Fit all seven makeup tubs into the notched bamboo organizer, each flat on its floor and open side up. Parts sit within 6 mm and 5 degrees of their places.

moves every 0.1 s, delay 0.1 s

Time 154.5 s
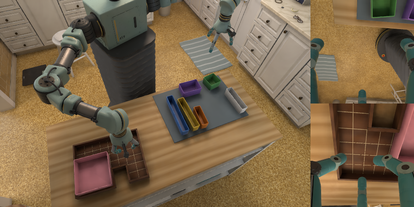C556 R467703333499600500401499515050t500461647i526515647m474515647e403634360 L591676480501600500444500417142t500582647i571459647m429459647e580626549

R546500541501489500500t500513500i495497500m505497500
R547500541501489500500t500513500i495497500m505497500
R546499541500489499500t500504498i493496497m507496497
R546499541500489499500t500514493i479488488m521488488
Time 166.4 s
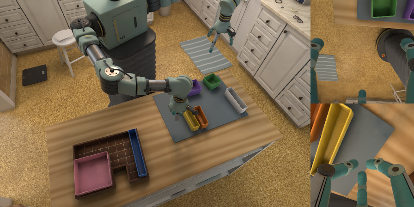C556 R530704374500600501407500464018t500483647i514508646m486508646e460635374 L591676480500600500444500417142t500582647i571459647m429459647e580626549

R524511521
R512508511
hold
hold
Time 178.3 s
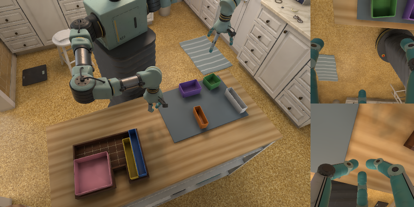C556 R499706388500600500401500483018t500483647i514508647m485508646e432636362 L591676480500600500444500417142t500582647i571459647m429459647e580626549

R508499520
R503499510
hold
hold
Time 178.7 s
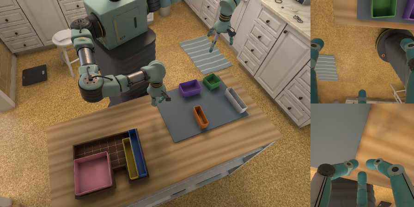C556 R502706395500600500401500485018t500483647i514508647m485508646e439637364 L591676480501600500444500417142t500582647i571459647m429459647e580626549

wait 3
R498499500
hold
R498499499
hold
R498499500
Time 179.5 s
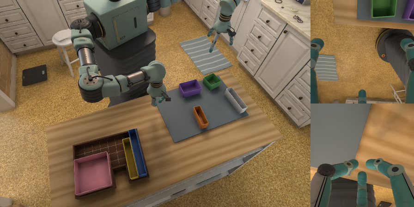C556 R502706395500600500401500484018t500483647i514508647m485508646e439637364 L591676480501600500444500417142t500582647i571459647m429459647e580626549

hold
hold
B502503504
B507512515
B513524530
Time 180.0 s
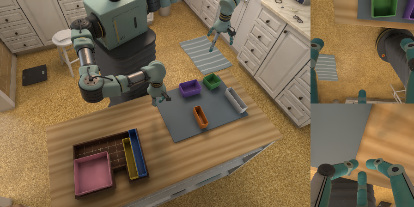C556 R503706395501600500401501484018t500483647i514508647m485508646e440637364 L591675481501600500445500416142t500582647i571459647m429459647e580626550

B519536544
B524546555
B526553562
B527555565
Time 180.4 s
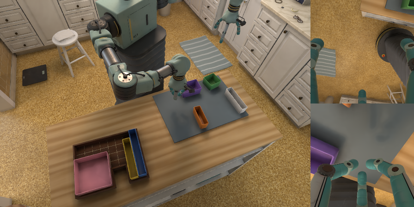C556 R529706406501600500404501472018t500483647i514508647m485508646e472637369 L607675501501600500455501411142t500582647i571459647m429459647e588627570

B526552563
B523546556
B519537546
B513525532
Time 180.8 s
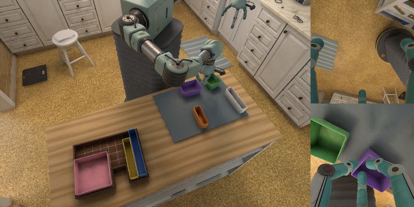C556 R573706434500600500412500453018t500483647i514508647m485508646e518637382 L630676544500600500474500403142t500582647i571459647m429459647e595626602

B507513516
hold
hold
hold
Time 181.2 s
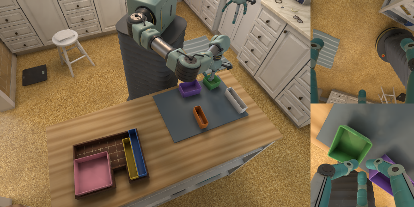C556 R580706440500600500414500450018t500483647i514508647m485508646e532637388 L632676552501600500478500402142t500582647i571459647m429459647e597626613

hold
hold
hold
R499499500
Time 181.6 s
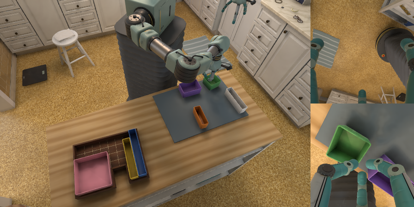C556 R580706440500600500414500450018t500483647i514508647m485508646e533637389 L632676552500600500478500402142t500582647i571459647m429459647e597626612

hold
hold
hold
hold
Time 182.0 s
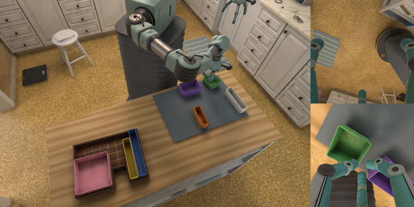C556 R580706440501600500414501450018t500483647i514508647m485508646e532637389 L632676551501600500478500402142t500582647i571459647m429459647e597626612

R499508499
R498516499
R498522498500501501500
R498521498
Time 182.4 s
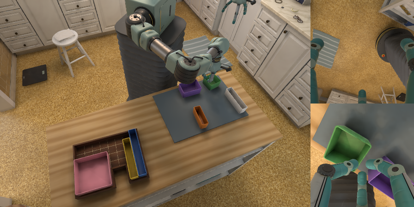C556 R580710440500600500414500450018t500483647i514508647m485508646e532639389 L632676552500600500478500402142t500582647i571459647m429459647e597626612

R498519499
R498516499
R499510500
hold
